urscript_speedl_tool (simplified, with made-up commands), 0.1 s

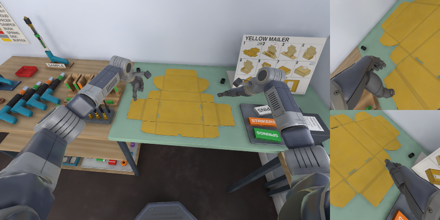R 318 575 469, -13 94 -32, -19 29 94, 28, tips 55 104 74, 26 141 101, 5 153 102, -17 145 97, -39 120 88. L -145 578 570, -5 98 -19, -21 -19 -96, 74, tips 15 -2 124, 21 -92 126, 4 -91 125, -12 -93 122, -27 -93 108. Base. Camera 1399, 0 78 62, 100 0 0

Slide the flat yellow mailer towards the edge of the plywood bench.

right: speedl(in_tool([-0.024, 0.017, 0.102, 0.00, 0.00, 0.00]), a=5)
right: rq_move(181)
right: set_thumb([0.000, 0.000, 0.000])
right: set_index([0.000, 0.000, 0.000])
right: set_middle([0.000, 0.000, 0.000])
right: set_ring([0.000, 0.000, 0.000])
right: set_little([0.000, 0.000, 0.000])
left: speedl(in_tool([0.008, -0.015, 0.106, 0.00, 0.00, 0.00]), a=5)
left: rq_move(58)
left: set_thumb([0.000, 0.000, 0.000])
left: set_index([0.000, 0.000, 0.000])
left: set_middle([0.000, 0.000, 0.000])
left: set_ring([0.000, 0.000, 0.000])
left: set_little([0.000, 0.000, 0.000])
set_base([0.000, 0.000, 0.00])
